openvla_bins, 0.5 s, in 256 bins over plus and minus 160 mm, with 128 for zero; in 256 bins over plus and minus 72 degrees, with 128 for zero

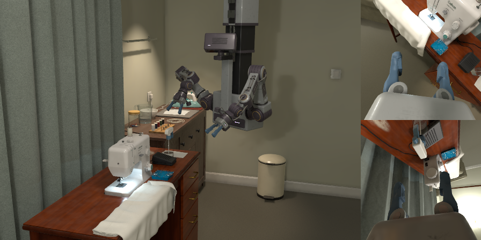R -39 -58 2579, -43 87 -25, 81 25 -53, 72. L 157 66 2177, -74 66 -13, -33 -18 92, 72. Base. Camera 776, 0 -97 -22

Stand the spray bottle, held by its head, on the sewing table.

done
